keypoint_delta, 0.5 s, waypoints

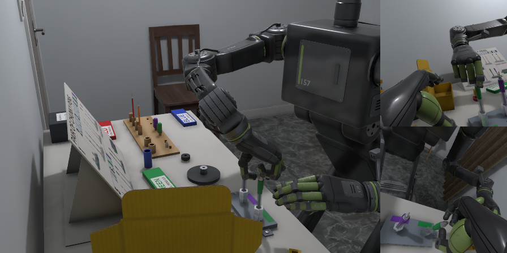R 161 481 780, 1 100 0, 100 -1 1, 9, tips 17 30 106, 18 64 108, 7 44 74, -10 41 66, -21 39 60. L 219 479 696, -72 61 32, 69 66 30, 96, tips 15 12 123, 21 -106 124, 4 -106 125, -13 -107 122, -28 -104 102. Base. Camera 600, 0 40 92, 100 1 0

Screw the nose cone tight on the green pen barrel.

R502499500496501488500501514t500500500m500500500r500500500l500500500 L500499500501501500501501500 B500500500
